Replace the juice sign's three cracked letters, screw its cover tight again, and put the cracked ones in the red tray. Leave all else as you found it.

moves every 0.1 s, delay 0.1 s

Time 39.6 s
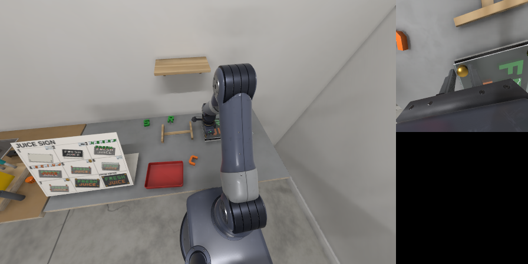C552 R514671378500600499508500600032e523545327 E492552

R501500499501555500500
R501499499500555501500
R501499499500555501500
R500499499500551500500
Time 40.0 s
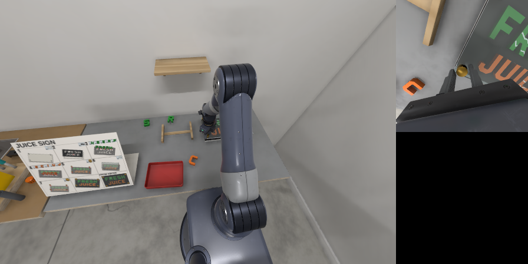C552 R515671378500600500580501560032e523545327 E492552

R500500499500531500500
R500500500500511500500
hold
R501499499501500500486
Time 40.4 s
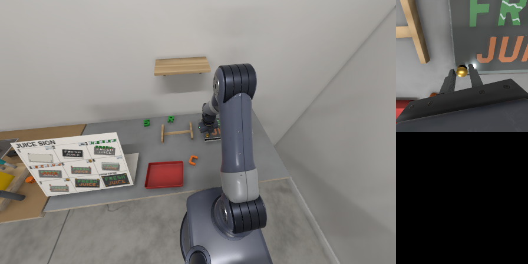C552 R514671378500600500593500536032e523545327 E492552

hold
hold
hold
R500499499500496500500
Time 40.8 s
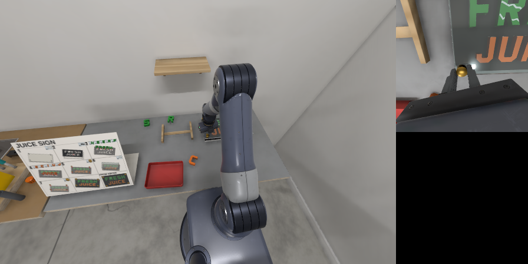C552 R514671378500600500593500536025e523545327 E492552

R500499499500477500500
R500499499500456500490
R500499499500447499500
R500499499500445499500
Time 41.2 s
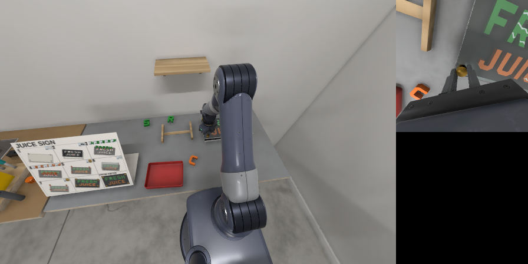C552 R514671378500600500561500580025e523545327 E492552

R500499499500445500500
R500499499500444500500
R500499499500444500500
R500499498500446500500
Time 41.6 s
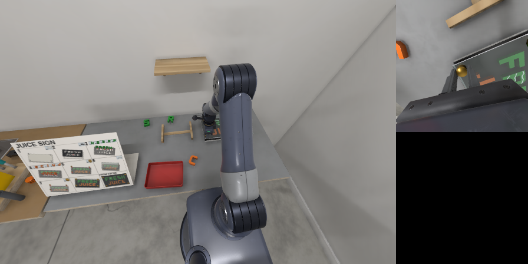C552 R514671378500600500482500598025e523545327 E492552

R500499498500445500500
R500499498500444500500
R500499498500445500500
R500499498500445499500
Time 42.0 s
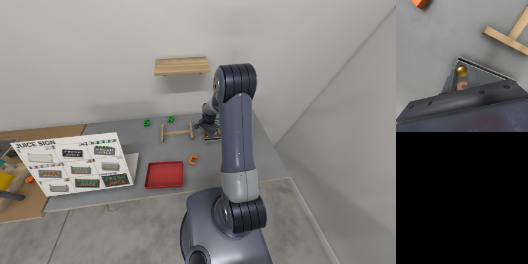C552 R514671378500600500414500552025e523545327 E492552

R500499498500445499500
R501499498500444500500
R501499497499445500500
R501499497500445499500
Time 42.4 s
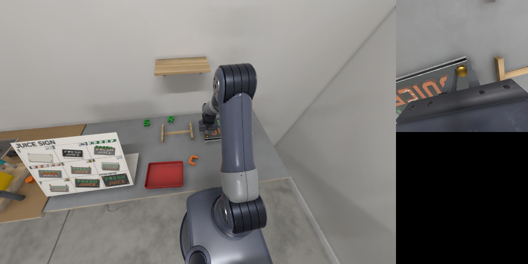C552 R514671378500600500404500472025e523545327 E492552

R501499498500445499500
R501499498499445499500
R501499498499444499500
R501499498500444499500
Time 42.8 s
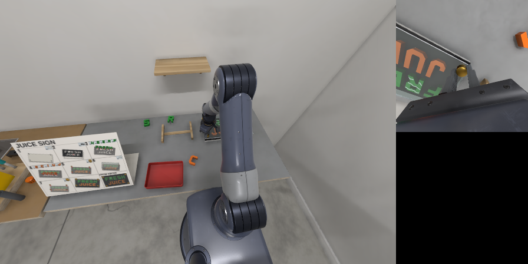C552 R514671378500600500458500409025e523545327 E492552

R502499498500445500500
R502499498500445500500
R502499498500445499500
R502499499500445499500
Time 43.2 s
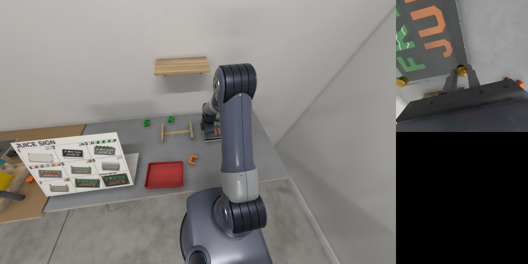C552 R514671378500600500539500408025e523545327 E492552

R502499499500445500500
R501499499500445500500
R501499499500445500500
R501499499500449500514
